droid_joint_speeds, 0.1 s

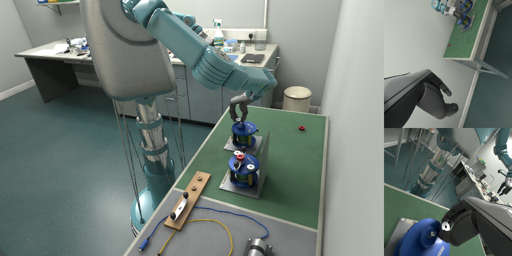R joints 37 54 -64 84 102 -66 -96, 339 -276 100, -1 0 -100, -31 95 0, 16, tips 15 31 124, 24 62 125, 6 62 124. L joints 44 67 -64 104 73 -35 -39, 459 298 210, 31 14 -94, -42 91 0, 11, tips 16 -28 124, 16 -65 125, 6 -43 74. Torso joints 492. Base. Camera -105 -1093 656, 24 81 -53, 94 -33 -9

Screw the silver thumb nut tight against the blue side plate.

[0.03, -0.03, -0.02, -0.03, -0.01, -0.10, -0.09, 0.98, -0.017, -0.042, 0.020, 0.010, 0.030, 0.010, 0.000, 0.019, 0.010, 0.00, 0.00, 0.00, 0.00, 0.00, 0.00, 0.00, 0.89, 0.000, 0.000, 0.000, 0.000, 0.000, 0.000, 0.000, 0.000, 0.000, 0.000, 0.000, 0.000, 0.00]
